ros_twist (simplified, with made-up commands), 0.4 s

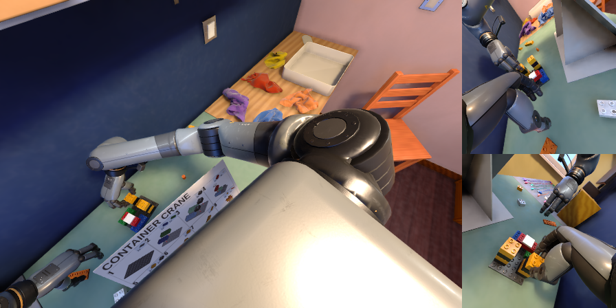R 502 136 90, -1 0 -100, -39 92 0, 26, tips 16 23 123, 25 64 125, 6 65 125, -14 43 56. L 373 323 94, 0 0 -100, -44 90 0, 50, tips 17 -13 124, 27 -80 125, 6 -80 124, -13 -40 66. Base. Camera 100 -45 737, 38 -34 -86, -66 -75 0

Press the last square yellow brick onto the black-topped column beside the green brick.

right_twist: {linear: {x: 0.000, y: 0.001, z: -0.034}, angular: {x: 0.00, y: 0.00, z: 0.00}}
right_gripper: {position: 0.010}
right_thumb: {thumb_x: 0.000, thumb_y: 0.000, thumb_z: 0.000}
right_index: {index_x: 0.000, index_y: 0.000, index_z: 0.000}
right_middle: {middle_x: 0.000, middle_y: 0.000, middle_z: 0.000}
right_ring: {ring_x: 0.000, ring_y: 0.000, ring_z: 0.000}
left_twist: {linear: {x: 0.000, y: 0.000, z: 0.000}, angular: {x: 0.00, y: 0.00, z: 0.00}}
left_gripper: {position: 0.050}
left_thumb: {thumb_x: 0.000, thumb_y: 0.000, thumb_z: 0.000}
left_index: {index_x: 0.000, index_y: 0.000, index_z: 0.000}
left_middle: {middle_x: 0.000, middle_y: 0.000, middle_z: 0.000}
left_ring: {ring_x: 0.000, ring_y: 0.000, ring_z: 0.000}
cmd_vel: {linear: {x: 0.000, y: 0.000}, angular: {z: 0.000}}
